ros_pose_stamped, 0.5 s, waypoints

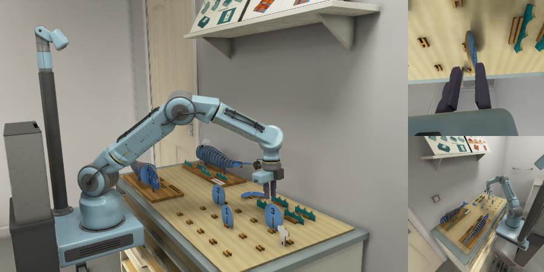R 576 -348 935, 1 -5 -100, 99 12 0, 22. Base. Camera -175 -1197 1362, 48 85 -19, 87 -50 -2
pose: {position: {x: 0.5755, y: -0.3479, z: 0.9354}, orientation: {x: 0.662, y: 0.749, z: -0.018, w: 0.021}}
gripper: {position: 0.0220}
base: {forward: 0.0000, left: 0.0000, turn_left: 0.000}

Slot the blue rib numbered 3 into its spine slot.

pose: {position: {x: 0.5673, y: -0.3483, z: 0.8918}, orientation: {x: 0.661, y: 0.750, z: -0.018, w: 0.021}}
base: {forward: 0.0000, left: 0.0002, turn_left: 0.000}
